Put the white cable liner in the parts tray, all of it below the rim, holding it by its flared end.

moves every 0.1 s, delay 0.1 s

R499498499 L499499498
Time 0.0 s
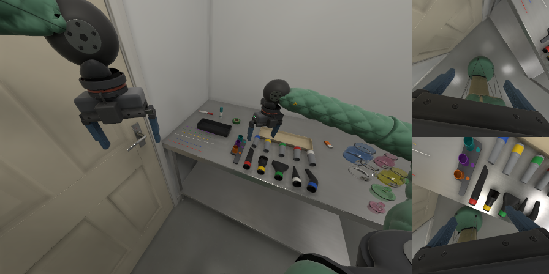C539 R562605375500600500598500519110e670576315 L452561316500600500598500519110e363447247

R498499499500501500500
R497500501500503500493 L499499499
R494501504500508500500
R491502507500512500494
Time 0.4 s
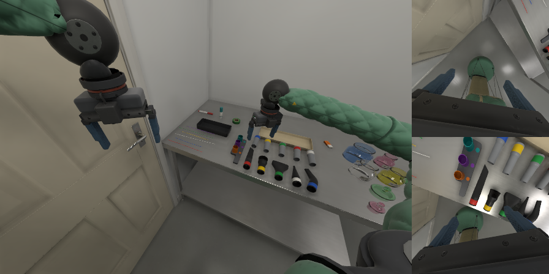C539 R561606375500600500599500516103e669576316 L452561316500600500598500520110e363447247

R488504509500515500500
R486504510500517500493
R485505511501519500500
R486505511501519500494
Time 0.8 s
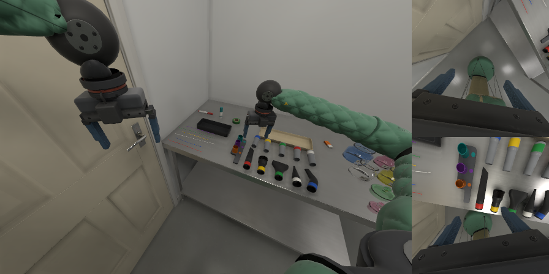C539 R556608380500600500600500493090e665580321 L452561316500600500598500520110e363447247

R486504511500518500500
R486504511500518500493
R485505512500519500500
R486505511500519500494
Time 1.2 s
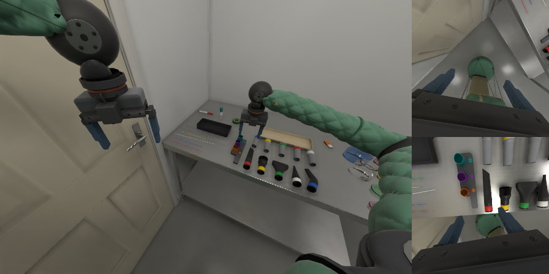C539 R551611385500600500594500466077e660584327 L452561316500600500598500520110e363446247

R486504511500518500500
R486504511501518499493
R486505511501519499500
R486505511500519500494
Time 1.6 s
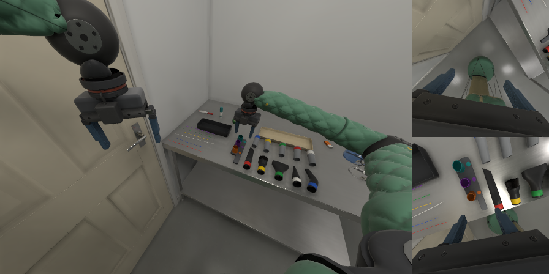C540 R545613390500600500581500441064e654587333 L452561315500600500598500520110e363446247

R485504511500518500500e486502514
R486504511501518500494e488494514
R486504511501519500500e488493514
R487505511500518500493
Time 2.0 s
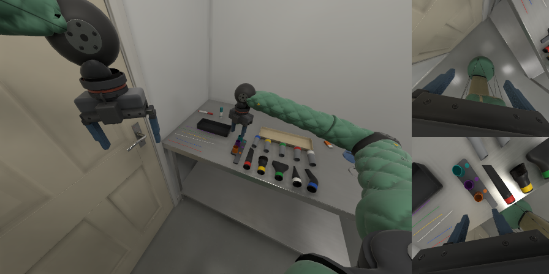C540 R539616395500600500562500422052e649587338 L452561315500600500598500520110e363446247

R487505511500519500500
R487505509501519500494
R488505509501519500500
R489505509500518500493
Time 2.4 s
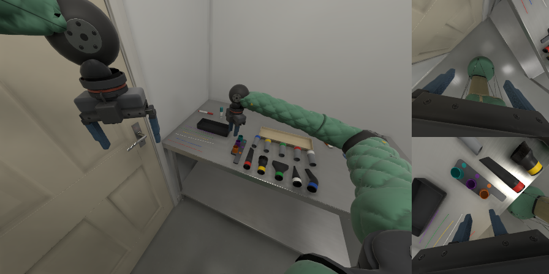C540 R534619400500600500538500407039e644589343 L452560315500600500598500520110e363446247

R489506508500518500500
R489506508501518500500
R486511511501519500500
R480517517500519500496
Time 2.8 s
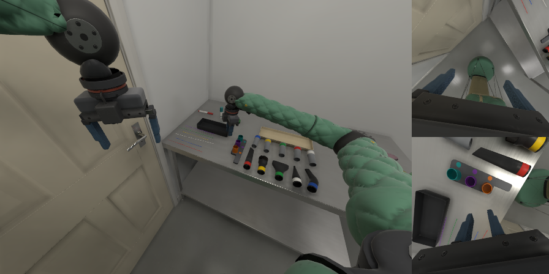C540 R530622405500600500512500401032e639591346 L452560315500600500598500520110e363446247

R478523519500519500500
R479526517501519500500
R484525513501517500500
R486523511501516500500
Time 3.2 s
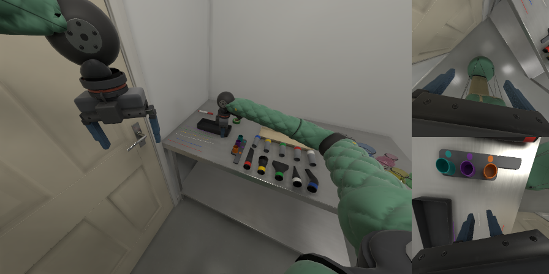C540 R522633412500600500483500401028e630597350 L452561315500600500598500520110e364446247

R489518509501513500500
R493512506500509500497
R496505502500504500497
R498501500501501500497
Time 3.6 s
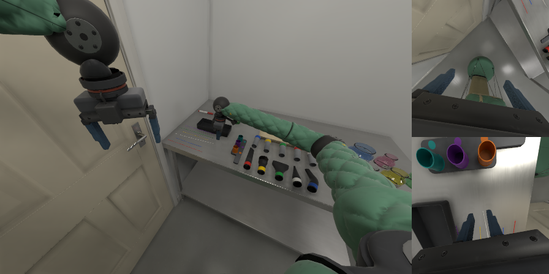C540 R518640416500600499467499405028e625602352 L452560315500600500598500520110e364446246

R499499499501500500500
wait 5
R499497498
hold
R500497498
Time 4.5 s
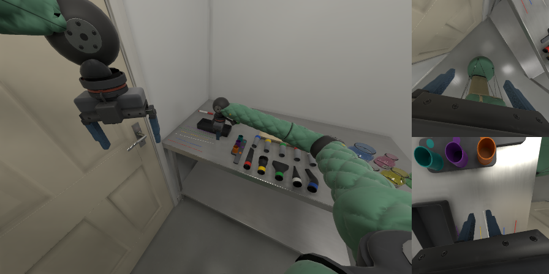C540 R518640416500600500467500406025e625602352 L452560315500600500598500520110e364446247

hold
hold
R499499499500500500491
R496504499
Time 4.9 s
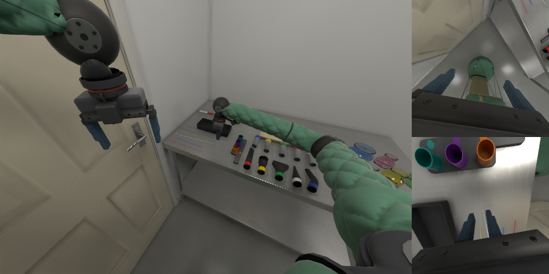C540 R518640416500600500467500406025e625602352 L452560315500600500598500520110e364446247

R493510500500501500500
R489518501
R486523502500501500500
R488522501500501500500
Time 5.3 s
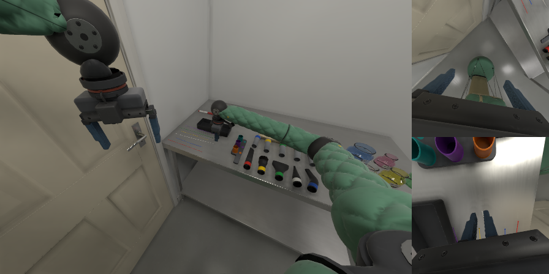C540 R515646416500600500466500406016e623604352 L452560315500600500598500520110e364446247

R494516500
R497512499
R499510498
hold
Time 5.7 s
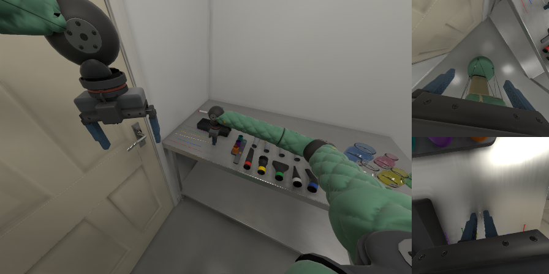C540 R512654417500600500465500406016e620608352 L452560315500600500598500520110e364446246

R500501499
hold
hold
R500500499500500500484
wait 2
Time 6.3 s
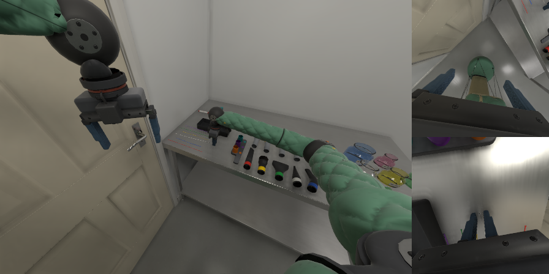C540 R512654417500600500466500406016e620609352 L452561315500600500598500520110e364446247

hold
hold
hold
R500497500
R501491500500501501500
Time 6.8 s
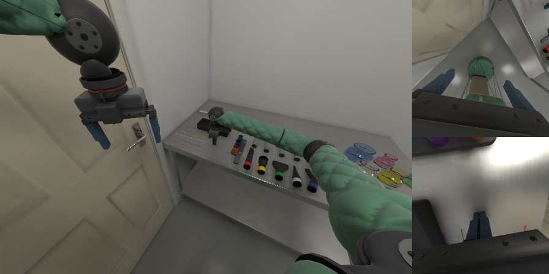C540 R512654417500600500466500406003e620609352 L452560315500600500598500520110e364446247

R503479500501501502500
R506465501501500503500
R509453502501500504500
R511448503501501504500
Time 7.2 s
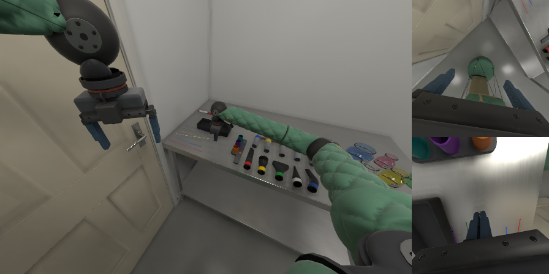C540 R514644417497600501465500406003e622606352 L452560315500600500598500520110e364446246

R514448505502501504500
R520449508502502504500
R527451511501502503500
R531457512500502502500
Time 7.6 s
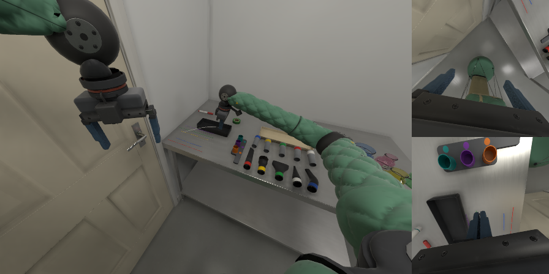C540 R522623421491599504463500407003e629597351 L452560315500600500598500520110e364446247

R535461514501502503500
R540465515501503503500
R544473516501503502500
R547481518501503500500
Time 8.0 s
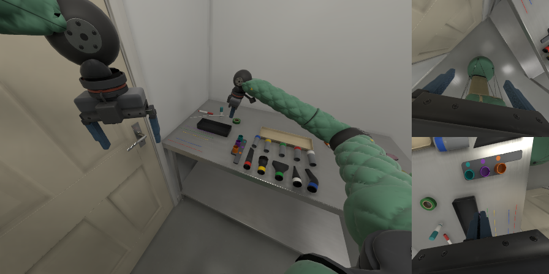C540 R537608427487599505460499409003e637590348 L452560315500600500598500520110e363446247

R547490519500503499500
R544495518500503500500
R535498514500503500500
R523498508
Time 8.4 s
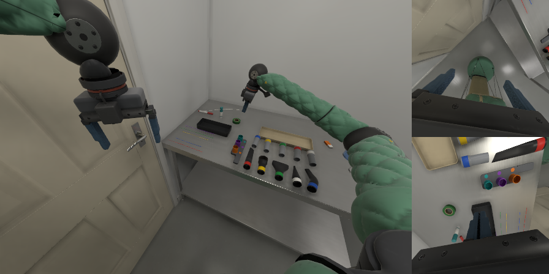C540 R557604435487599505456499410003e644585343 L452560315500600500598500520110e363446247

R512498504
R505498501
hold
hold
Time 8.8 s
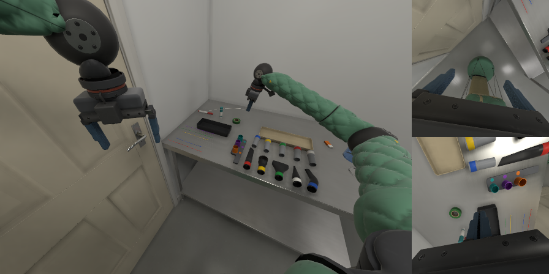C540 R562604437487599506455499411003e647584341 L452560315500600500598500520110e363446246

hold
hold
R498498498
R497498498
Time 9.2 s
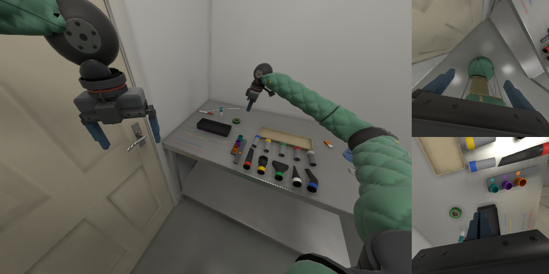C540 R562604437487599506455499411003e647584341 L452560315500600500598500520110e363446247

hold
hold
hold
hold
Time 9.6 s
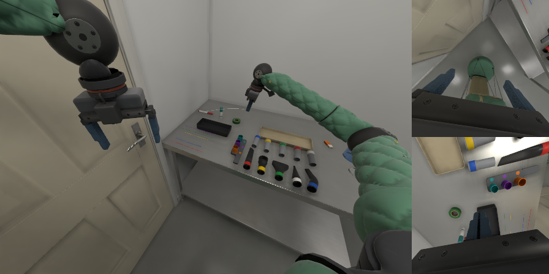C540 R561604437487599506455499411003e646584341 L452560315500600500598500520110e363446246

hold
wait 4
R498504499500500498500
R496513500499500496500
R493526503497500493500
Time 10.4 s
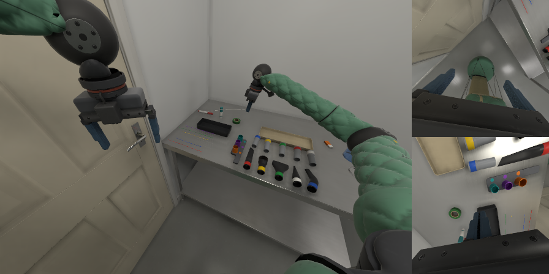C540 R561606437489599505455500411003e646585341 L452560315500600500598500520110e363446247

R490537505495501489500
R488547506494501487500
R487550505494500486500
R487548505494499486500e469503522
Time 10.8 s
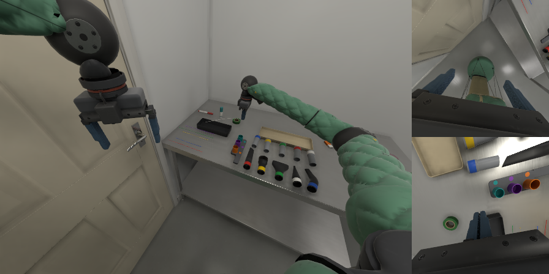C540 R557624440504600497454500411003e638589347 L452560315500600500598500520110e363446247

R486541506495498487500e468498523
R487524506497494492500
R487511505499488497500
R487502505501485500500
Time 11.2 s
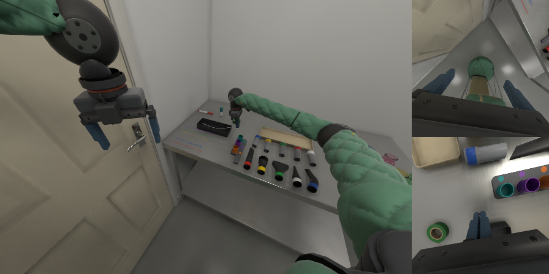C540 R552639442520598491460500408003e628589354 L452561315500600500598500520110e363446246

R486500506501485500500
R485499506500485500500
R485499506500485500500 L499499499
R485500506500485500500
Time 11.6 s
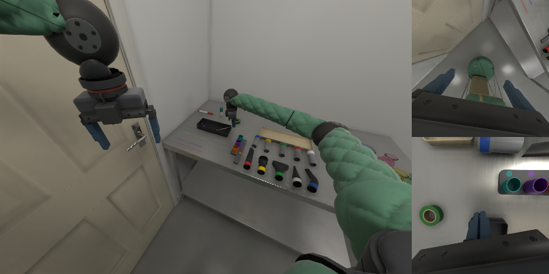C540 R546640446521598496482500402003e624589357 L452560315500600500598500520110e363446246

R485500506500485500500
R485499506500485500500
R486499506500484500500
R487500505500485500500
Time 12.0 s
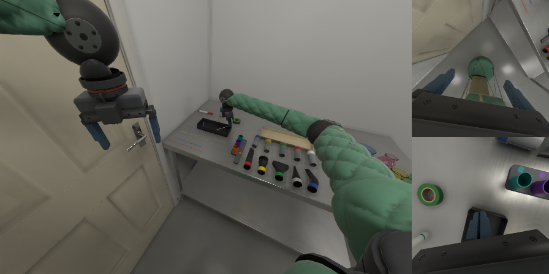C540 R540640449521598501504500400003e620588359 L452560315500600500598500520110e364446246

R488503504501486500500
R492513502501489500500
R496522501500493500500
R498522500500495500500
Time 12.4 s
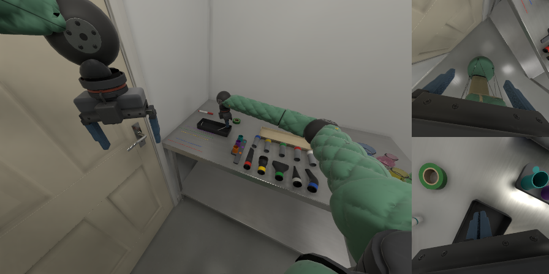C540 R536645451521598505522500403003e617588361 L452560315500600500598500520110e364446246

R499515499500496501500
R500507498
R500501498
hold
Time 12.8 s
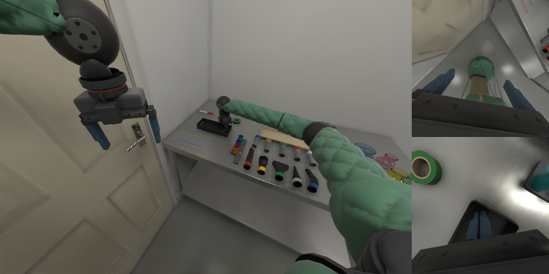C540 R536651451520598506527500404003e617591360 L452560315500600500598500520110e364446246

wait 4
R500498499
hold
hold
hold
R500498499500500499511
hold
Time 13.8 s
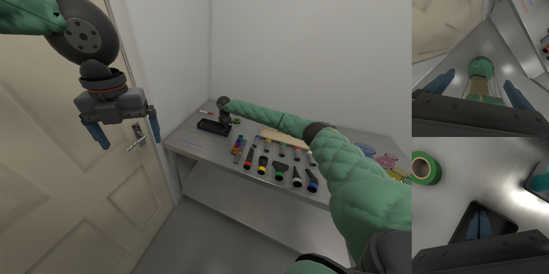C540 R536651451520598506527500404003e617591360 L452560315500600500598500520110e364446246

R499498499
hold
R499495499
R499489499
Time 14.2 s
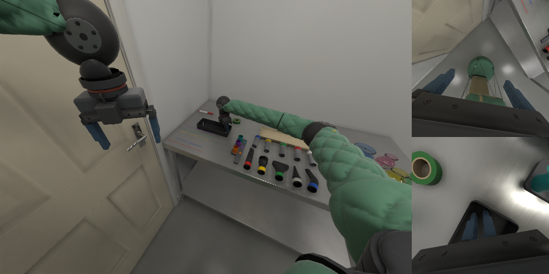C540 R536651451521598506527500404014e617591360 L452560315500600500598500520110e364446246

R498478499
R496465500
R495454501
R494447501
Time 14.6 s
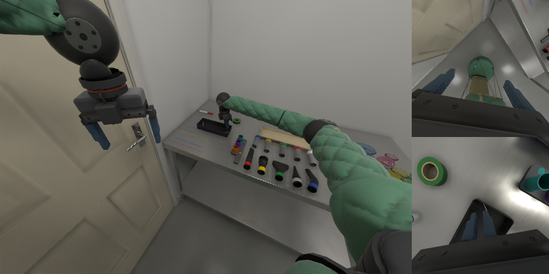C540 R536643451521598506527500404014e617588361 L452560315500600500598500520110e364446246

R494446501500500500534
R495450500
R496460500500500500540
R498473500500500500540
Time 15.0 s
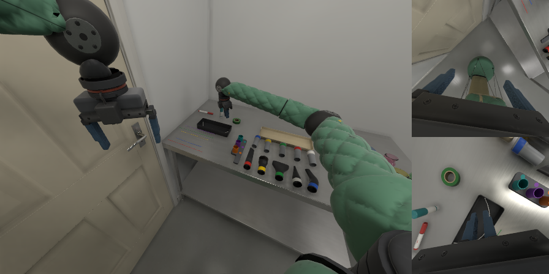C540 R534622452521598506527500404014e616579364 L452560315500600500598500520110e364446246

R499485500500500500540e494491504
R499493499500500500540e495494503
R500496499500500500525
R500500498
